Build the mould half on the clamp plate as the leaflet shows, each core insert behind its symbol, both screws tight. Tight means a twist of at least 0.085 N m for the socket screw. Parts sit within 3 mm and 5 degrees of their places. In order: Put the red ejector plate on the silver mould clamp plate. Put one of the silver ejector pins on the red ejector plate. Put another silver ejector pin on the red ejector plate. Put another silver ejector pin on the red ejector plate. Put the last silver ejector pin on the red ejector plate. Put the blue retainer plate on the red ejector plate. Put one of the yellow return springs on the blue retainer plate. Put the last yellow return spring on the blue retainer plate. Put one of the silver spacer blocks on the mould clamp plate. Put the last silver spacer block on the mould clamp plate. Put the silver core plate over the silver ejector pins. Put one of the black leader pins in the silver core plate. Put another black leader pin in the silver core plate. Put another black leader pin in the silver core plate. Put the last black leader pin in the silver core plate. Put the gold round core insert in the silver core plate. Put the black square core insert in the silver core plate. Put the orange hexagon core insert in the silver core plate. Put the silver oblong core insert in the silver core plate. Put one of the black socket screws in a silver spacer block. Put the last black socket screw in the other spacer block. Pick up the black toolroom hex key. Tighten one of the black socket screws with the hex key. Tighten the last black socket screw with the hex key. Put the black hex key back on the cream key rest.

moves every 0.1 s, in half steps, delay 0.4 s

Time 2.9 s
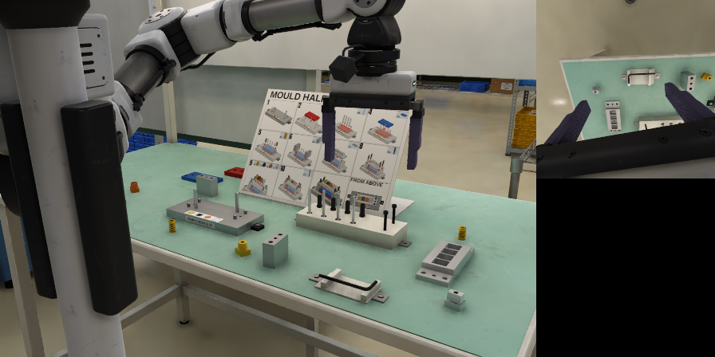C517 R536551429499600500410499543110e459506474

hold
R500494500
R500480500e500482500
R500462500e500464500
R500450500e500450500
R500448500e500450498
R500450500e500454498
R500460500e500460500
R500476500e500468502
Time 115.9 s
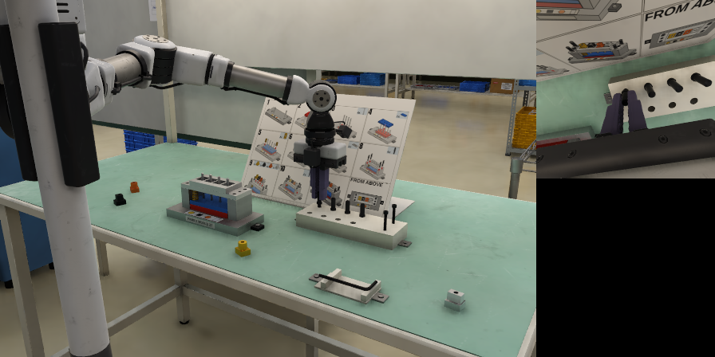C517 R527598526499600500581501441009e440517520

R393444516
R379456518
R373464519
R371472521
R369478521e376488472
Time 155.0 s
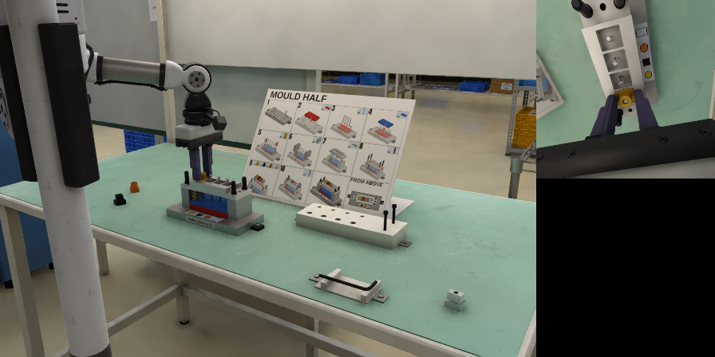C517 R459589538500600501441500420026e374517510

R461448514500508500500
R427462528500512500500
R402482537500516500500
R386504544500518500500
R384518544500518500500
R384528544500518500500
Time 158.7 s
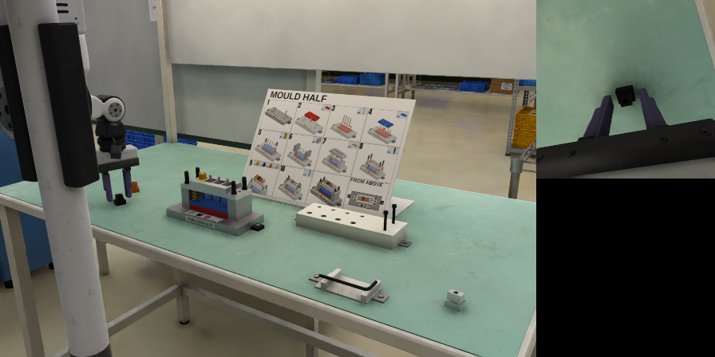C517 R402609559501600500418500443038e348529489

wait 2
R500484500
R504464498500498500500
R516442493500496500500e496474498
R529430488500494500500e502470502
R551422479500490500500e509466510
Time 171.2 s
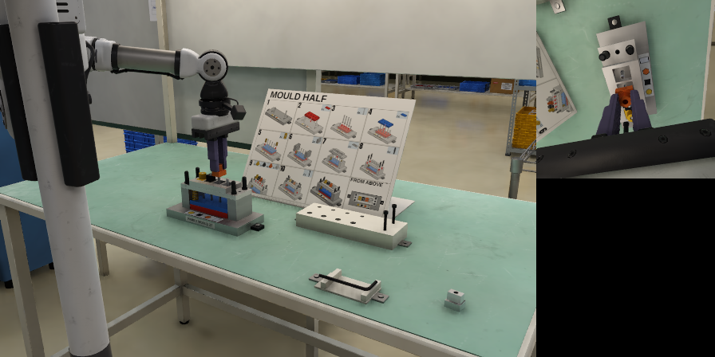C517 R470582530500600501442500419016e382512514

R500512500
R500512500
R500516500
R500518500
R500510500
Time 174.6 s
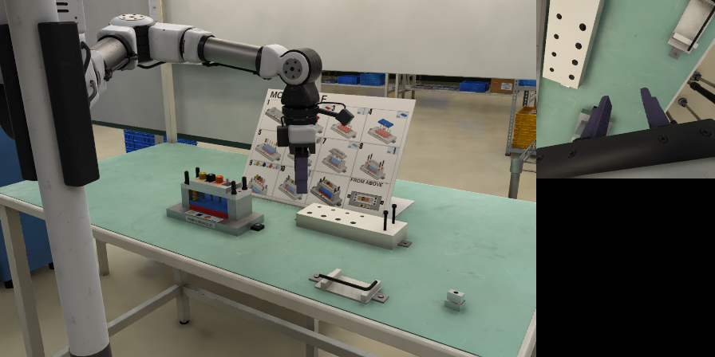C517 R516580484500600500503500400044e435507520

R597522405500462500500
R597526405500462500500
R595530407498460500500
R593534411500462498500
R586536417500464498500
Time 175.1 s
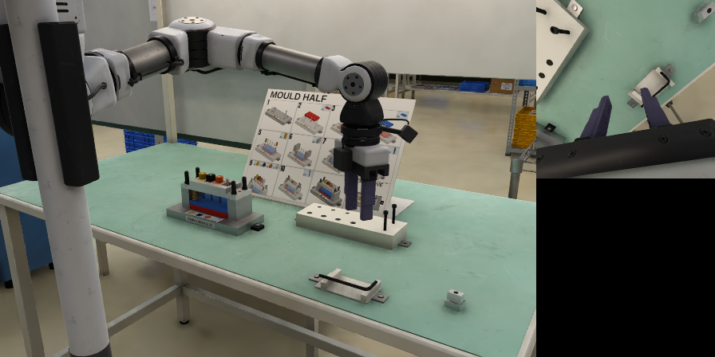C517 R543585458499600501539501408044e472511504

R574540428500470498500
R554538451500478498500
R533532472500486498500
R514520491
R504508498
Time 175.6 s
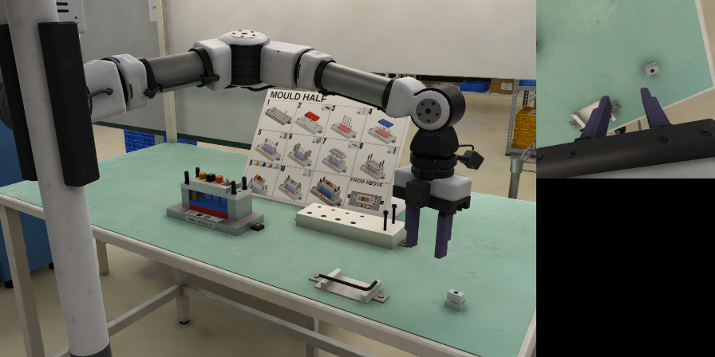C517 R566593436499600500566501425044e494518483

hold
R500500500500500500500
hold
hold
R502514504
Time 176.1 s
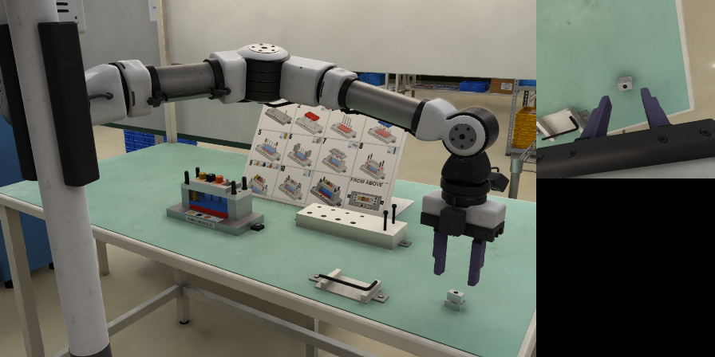C517 R572599430500600500573500431044e497521478

R504528506500502500500
R504536504
R504536502
R502532502
R500526502
R500516500
hold
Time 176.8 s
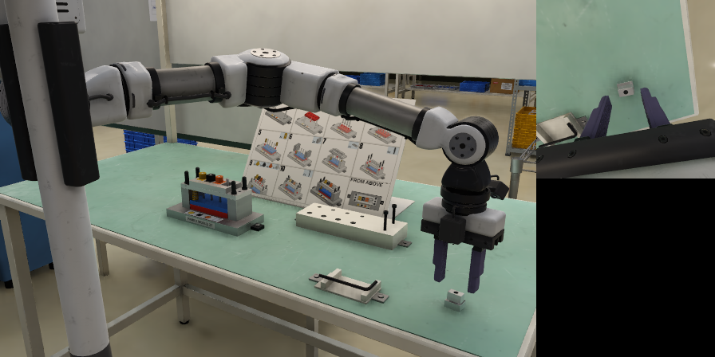C517 R572604431499600500572501431044e498525477

hold
R500498500500500500466
hold
hold
hold
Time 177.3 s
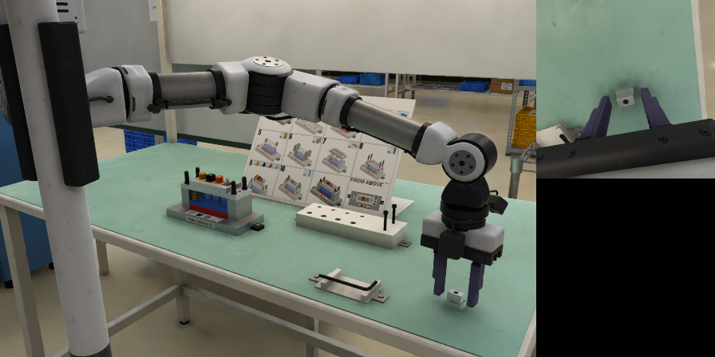C517 R573609431500600500572500431044e498527476

hold
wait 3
R498482500500502498500
R494462504500506498500
R481438519500512500500
R464428536500520502500
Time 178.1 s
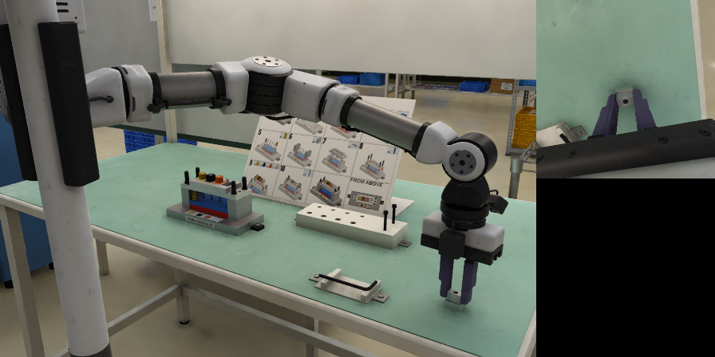C517 R573609431499600500572501431022e498527476

R443424557500528500500
R426432572500534500500
R412444585500536500500
R409452589500538502500
R407462591500538502500
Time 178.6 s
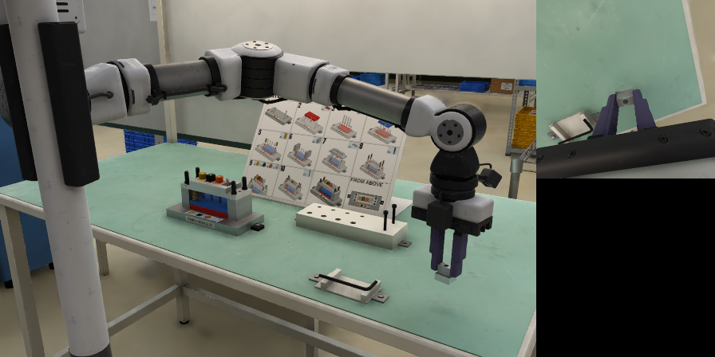C517 R568596436500600500565500424022e494520482

R407468593500538502500e394482574
R403474595500538502500
R403476595502540500500
R403480593502540500500
R403484593500540502500
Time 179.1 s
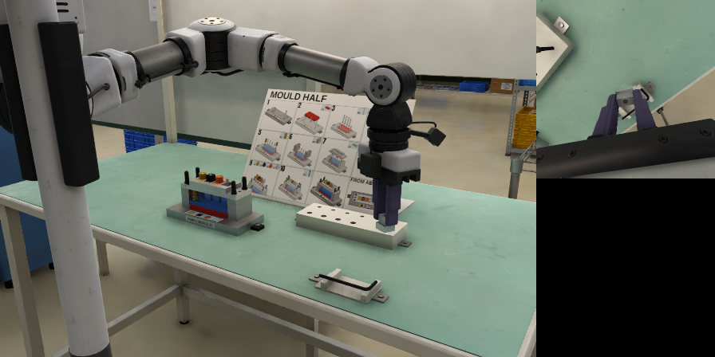C517 R544583459500600500534500406022e468509507

R403488595500538502500
R403490595500538502500
R403492595500538502500
R403492595500540502500
R403496595502540500500
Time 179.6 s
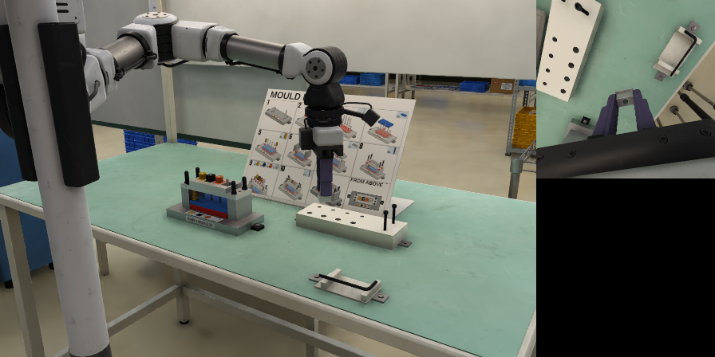C517 R520578482500600500501500400022e438506519

R403498593502540500500
R405500593500538500500
R407502591500538502500
R416508582502534502500
R429510568502528502500
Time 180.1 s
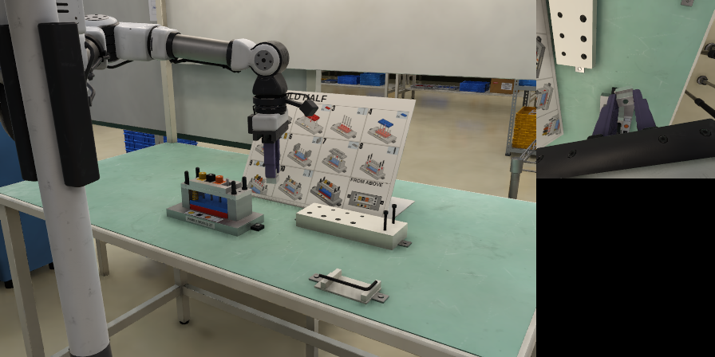C517 R495577506500600500468500405022e407508520

R450514549500520500500
R468514532500514500500
R485510515
hold
hold
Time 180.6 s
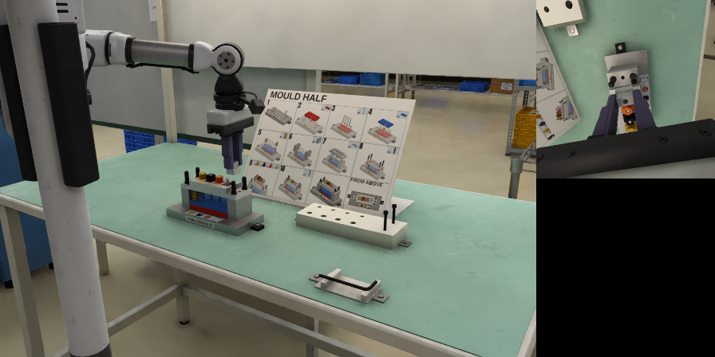C517 R476579525500600500444500417022e387511516

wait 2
R502506500
R502512500
R502512498
R502506498
R502504500
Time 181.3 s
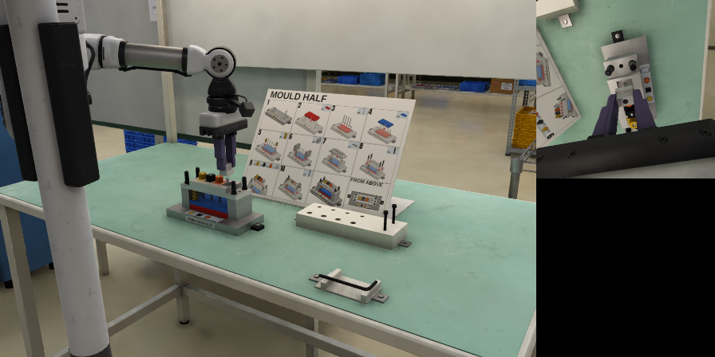C517 R474580526500600500441500419022e385512515

R500508500
R500514500
R500520500
R500518500
R500514500
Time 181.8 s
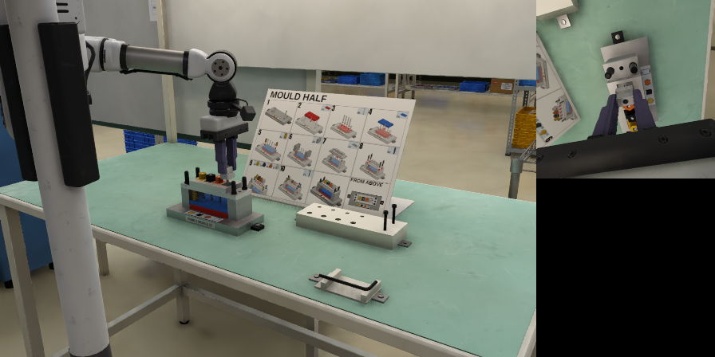C517 R475582526500600500441500419022e386513515

R500512500
R500516500
R500514502
R500510502
hold
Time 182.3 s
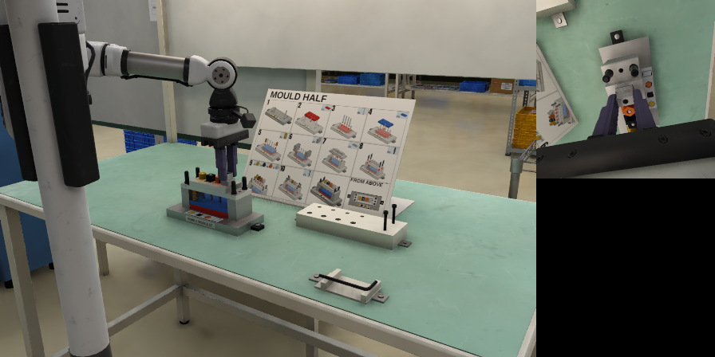C517 R475586526500600500441500419022e386515516

hold
R500504500500500500510
R500504500500500500508
hold
hold
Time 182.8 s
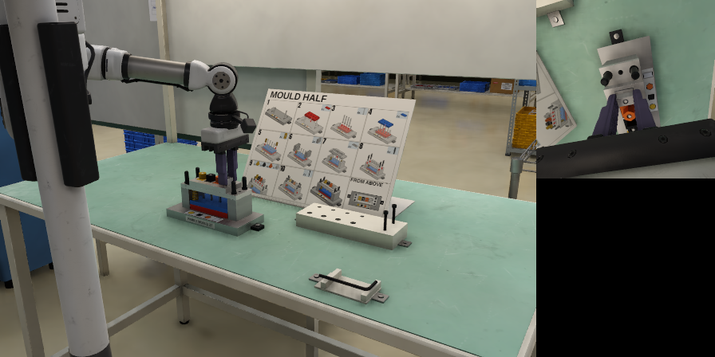C517 R475589526500600500441500419022e386516516

hold
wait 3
R500480500
R504462498500498500495
R529454486500484500500
R561462473500466500500
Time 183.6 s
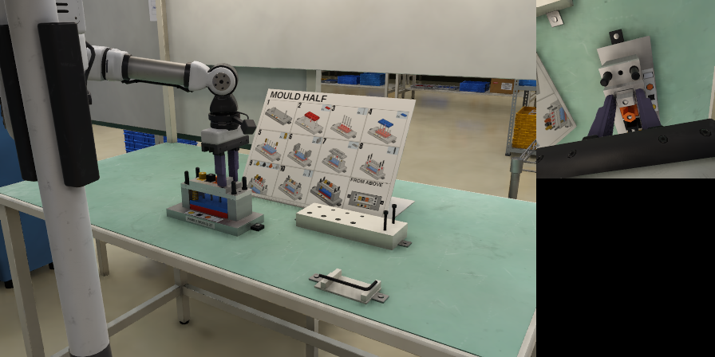C517 R475589526500600500441500419030e386516516

R594474461500448500500e587488525
R614486452500438500500
R625494445500434498500
R625498445500432498500
R625500445500432498500
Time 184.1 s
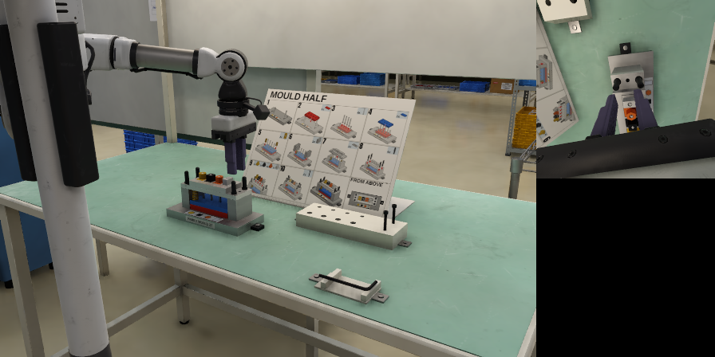C517 R482581523499600500455500411025e391512517

R623504445498432500500
R625508445498432500500
R625512445500432500500
R623514445500432498500
R621518446500434498500
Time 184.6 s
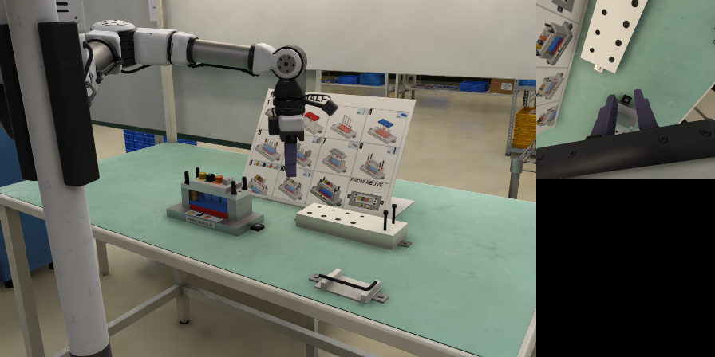C517 R516580508499600500516500401025e428510521

R612522452500438498500
R598528457500446500500
R571528470500460500500
R543528482500474498500
R518518495
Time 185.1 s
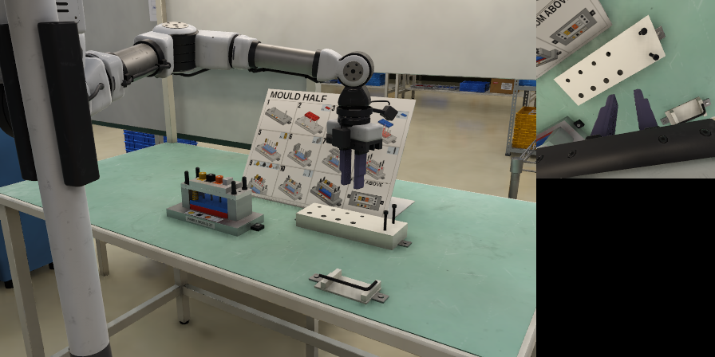C517 R546584495499600500567500426025e459512512

R504506500500496498500
hold
hold
hold
R502518500502500500500
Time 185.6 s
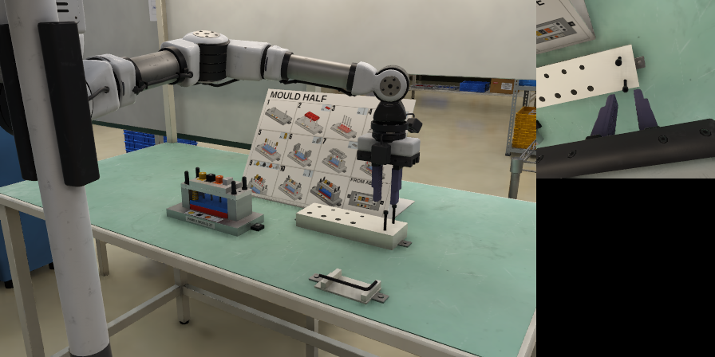C517 R557589491500600500581500441025e469516507

R502534500502500502500
R502540500
R502532502
R500518502
R500508500
hold
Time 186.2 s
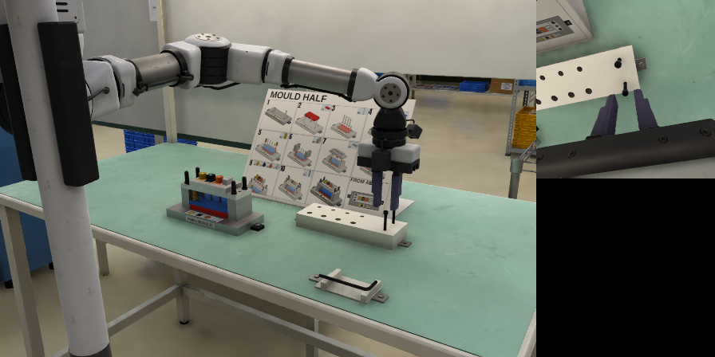C517 R557594491499600501581501442025e470518507

R500500500500500500474
hold
hold
hold
hold
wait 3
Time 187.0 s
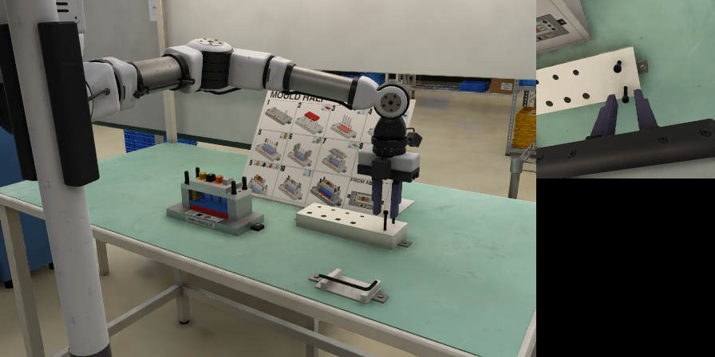C517 R557596491499600501581501442025e470520506

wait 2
R500482500
R500462500
R500438500
R496426502
R480418509
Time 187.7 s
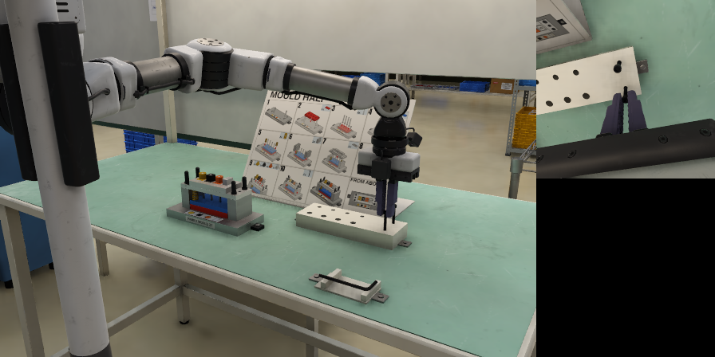C517 R557595491499600501581501442008e470519507

R459418518
R430428534e426464534
R406440547e402468541
R391454556
R385462556
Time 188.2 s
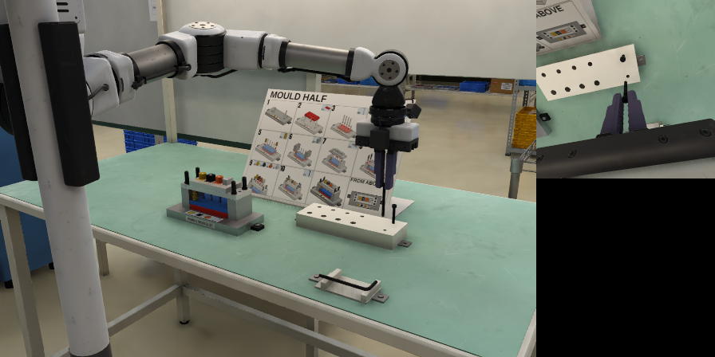C517 R553577492499600501581501442008e465509508

R383472556
R381478556
R381482558500500500500
R381484558
R381490558
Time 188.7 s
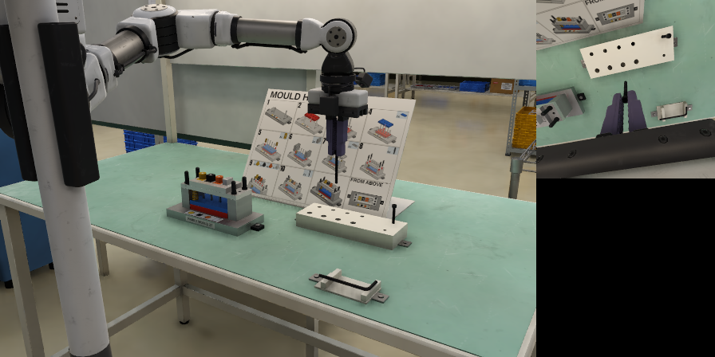C517 R528566505500600501581501442008e438502517

R381492558
R379498558
R379500558
R381506558
R381510558
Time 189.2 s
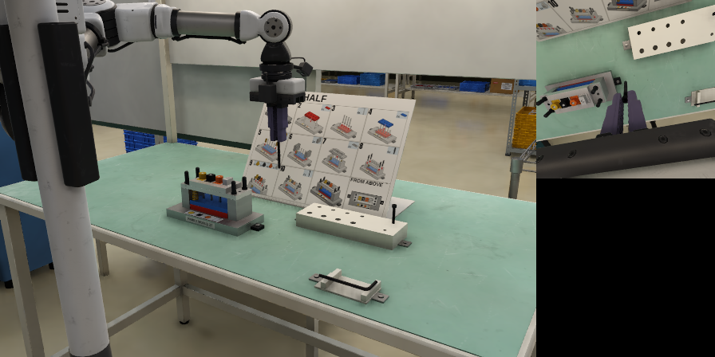C517 R498562520500600501581500442008e407499518

R383520558
R389528554
R406538547
R426544536
R455542522e471530489
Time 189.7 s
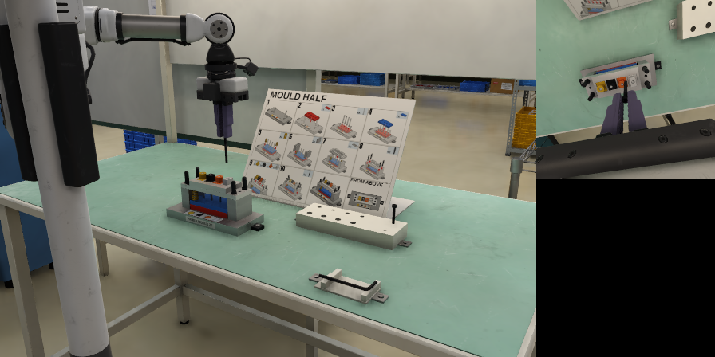C517 R468564534500600500581500442008e381502511

R477536511
R494522504
hold
hold
hold
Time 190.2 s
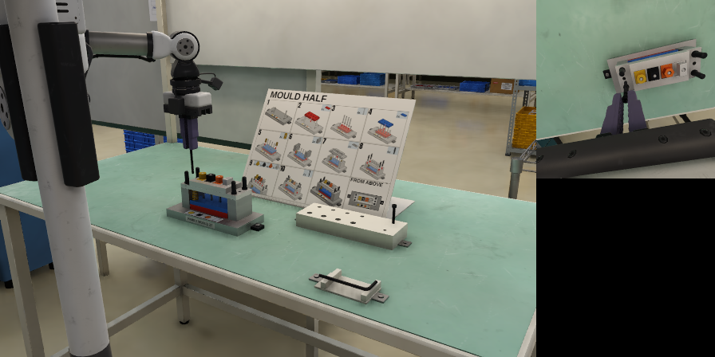C517 R452574542500600500581500442008e369509506

R500504500
R502510500
R502510500
R502506500
R500506500
R500508500
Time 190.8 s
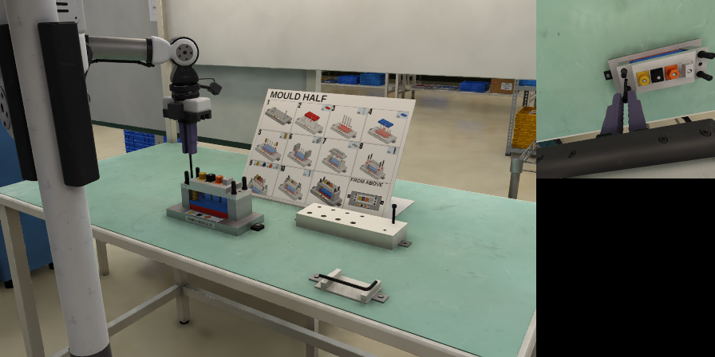C517 R452576542500600500581500442008e369509506

R500512500
R500512500
R500514500
R500514500
hold
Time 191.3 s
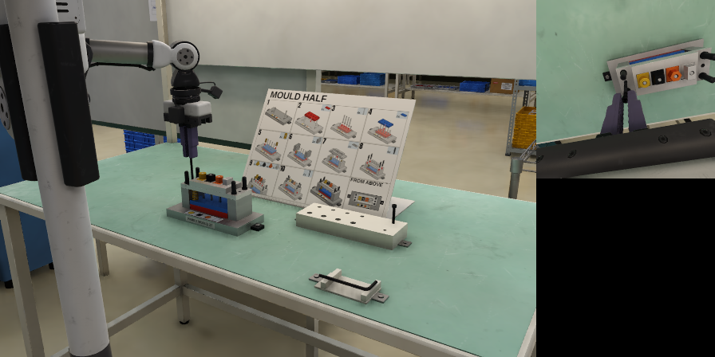C517 R452578542500600500581500442008e370510506

hold
hold
R500506500
R500516500
R500524500
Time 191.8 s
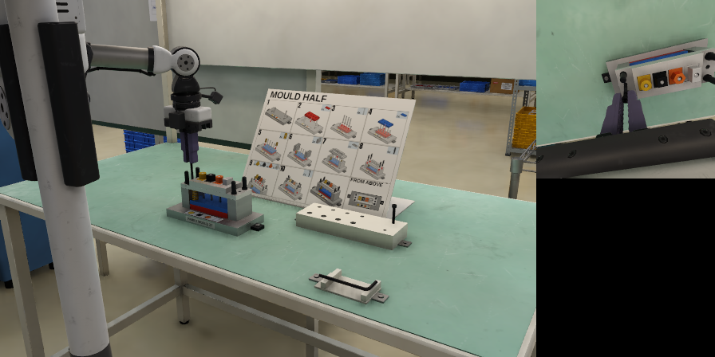C517 R452580542500600500581500442008e370512507

R500528500
R500532500
R500532500
R500532502
R500530500
R500522500
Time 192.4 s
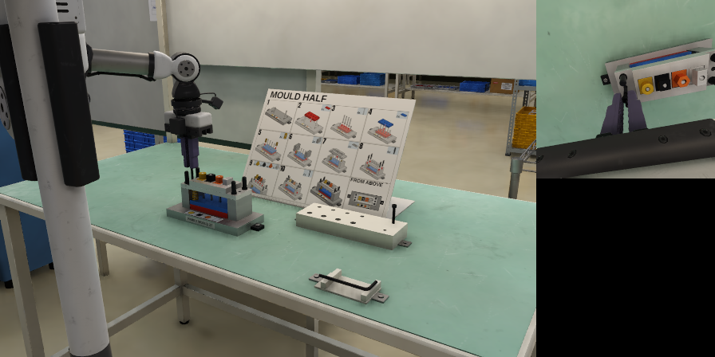C517 R452585542500600500581500441008e370514507

R500512500
hold
hold
R498502502500500500510
R498502502500500500503
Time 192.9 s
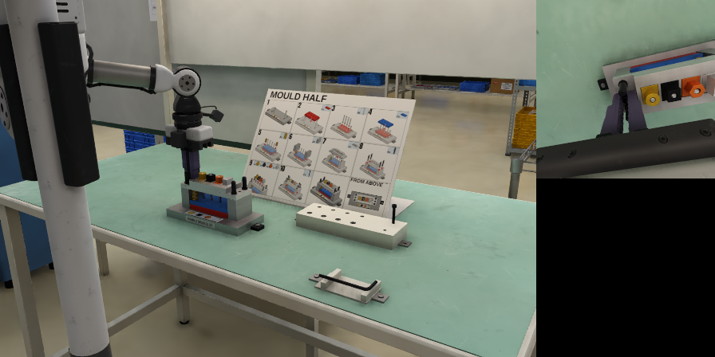C517 R452592542500600500581500441009e370517508

hold
hold
hold
hold
hold
hold
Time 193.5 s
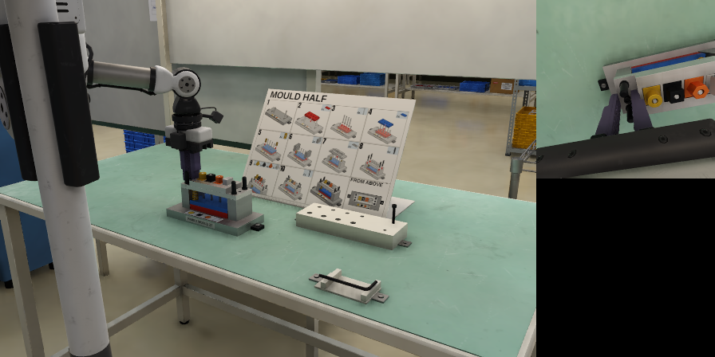C517 R452592542500600500581500441012e370518508

hold
R498482500
R500464500500500500514
R504446498
R516444493
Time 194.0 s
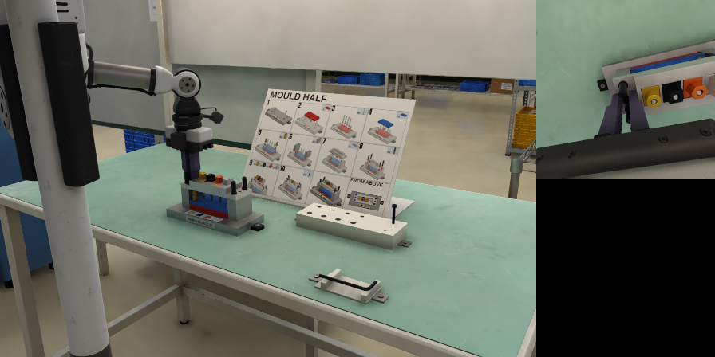C517 R452592542500600500581500441012e370518508

R549456481
R585472470
R610484458
R620490454
R626494451e604504543
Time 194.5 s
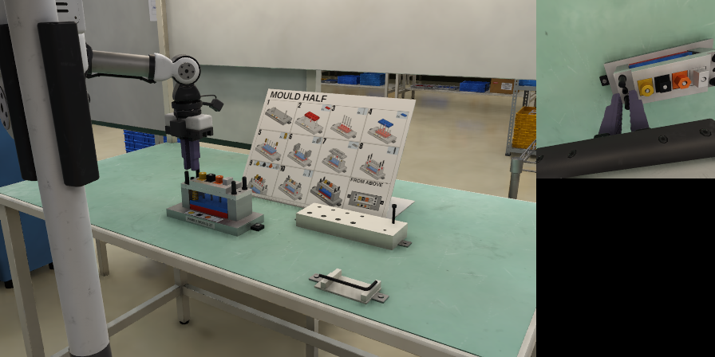C517 R454582541500600500581500442025e372512508

R626498451
R626500451
R626502451
R626504453
R626506453
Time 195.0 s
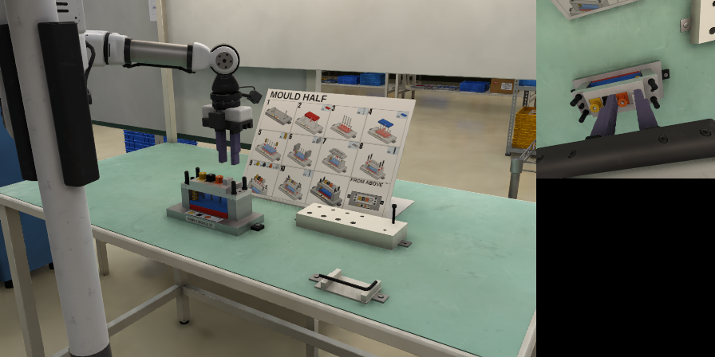C517 R482579531499600500581500441026e396511519

R626506451
R626508451
R624510451
R624512453
R624514453
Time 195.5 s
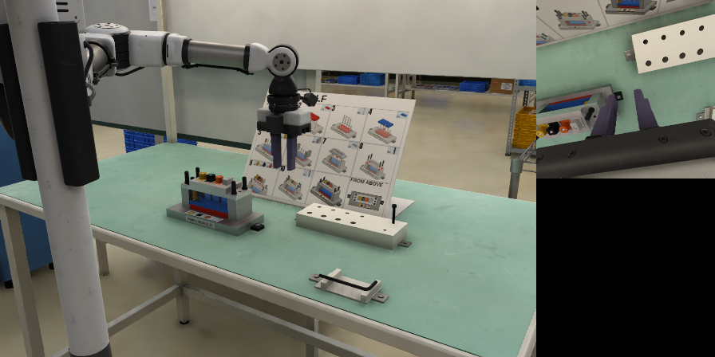C517 R513580519499600500581501442026e427512521

R622518454498500500500
R612522456
R596526463
R569526476502500498500
R543524486
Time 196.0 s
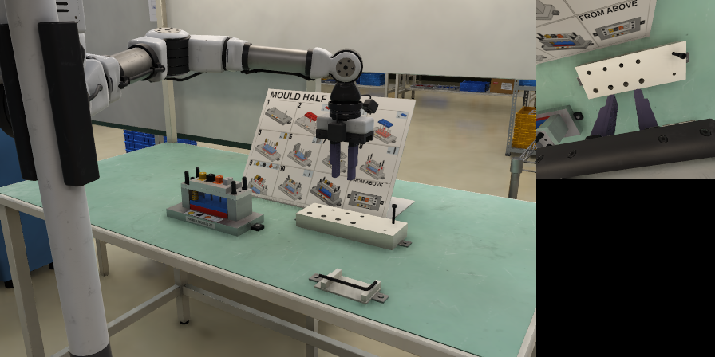C517 R544583507499600500581501442026e458516513

R520516495
hold
hold
hold
R500514502
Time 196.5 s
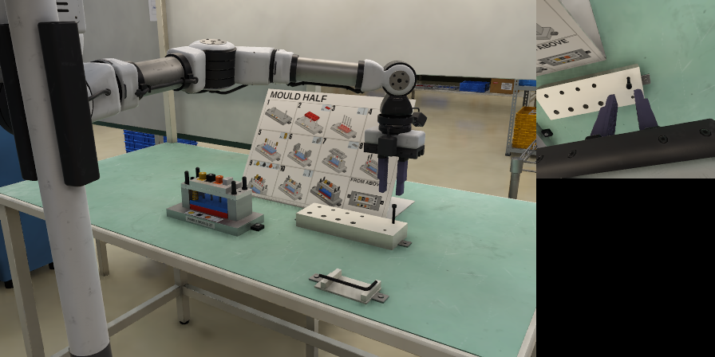C517 R562588500499600500581501441026e473520505

R502530502
R502540502502500500500
R500534502
R500520500
hold
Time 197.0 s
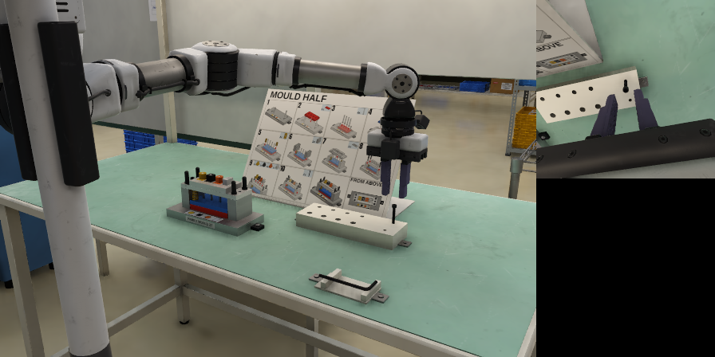C517 R563590500499600500581501441026e474522504

R500500500
R500500500500500500474
hold
R500500500
hold
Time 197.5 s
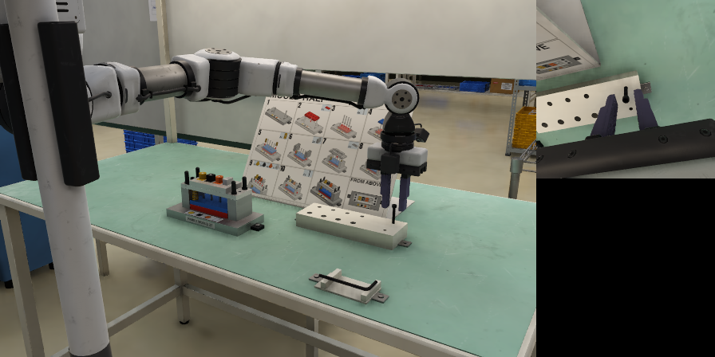C517 R563596500499600501581501441026e475524504

hold
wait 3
R500482500
R500464500
R500442500
R496430500
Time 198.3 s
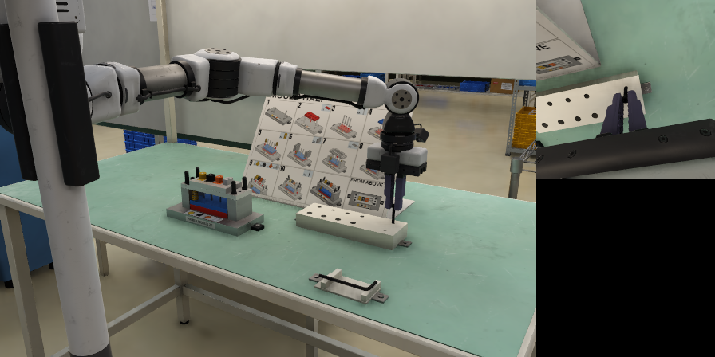C517 R563596500499600501581501441008e474524504

R484422503
R466418508
R439422515
R415424522e416462542
R399432527498500500500e400464545
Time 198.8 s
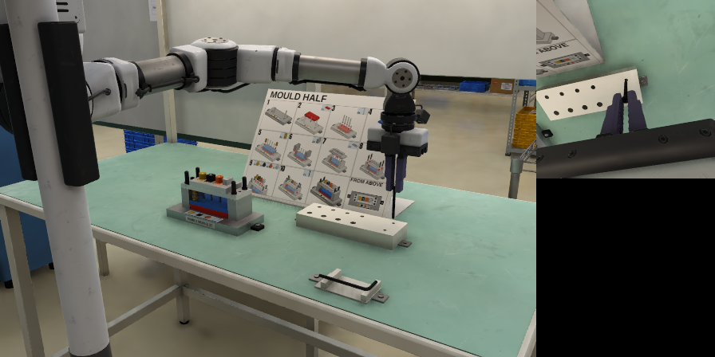C517 R563584500500600501581501441008e474519504

R393436528e394464540
R389444528
R387450528
R383458530
R381466530500500500500
